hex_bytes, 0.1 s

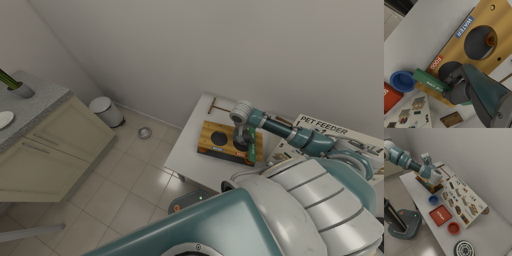R 288 592 261, 81 54 -21, -53 84 14, 6, tips 15 34 124, 24 55 126, 6 55 125, -10 40 63, -21 39 57. Base. Camera 725, 0 86 50, 100 0 0

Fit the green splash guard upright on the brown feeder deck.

7FE7C97D8800800800FFF800800800800800800800800800800800800800800800800800800
